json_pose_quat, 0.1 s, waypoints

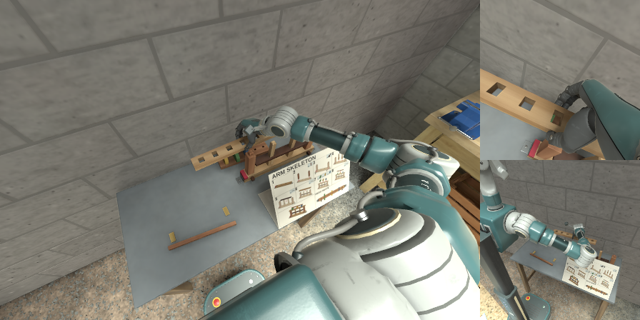R 534 -263 284, 6 27 -96, 100 2 6, 41, tips 16 18 124, 23 74 125, 7 73 125, -10 43 56, -22 42 51. Base. Head -27 56. Camera 116 -38 866, 50 -25 -83, -45 -89 0
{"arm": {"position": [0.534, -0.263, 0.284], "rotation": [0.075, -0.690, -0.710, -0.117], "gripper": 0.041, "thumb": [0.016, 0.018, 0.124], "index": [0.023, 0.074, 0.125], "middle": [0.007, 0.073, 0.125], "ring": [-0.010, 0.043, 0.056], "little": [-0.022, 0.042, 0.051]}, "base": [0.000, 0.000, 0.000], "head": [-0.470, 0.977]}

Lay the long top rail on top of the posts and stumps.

{"arm": {"position": [0.529, -0.339, 0.284], "rotation": [0.075, -0.674, -0.725, -0.121], "gripper": 0.026, "thumb": [0.018, 0.050, 0.115], "index": [0.022, 0.059, 0.121], "middle": [0.006, 0.057, 0.119], "little": [-0.021, 0.041, 0.052]}, "base": [0.000, 0.000, 0.001], "head": [-0.474, 0.976]}
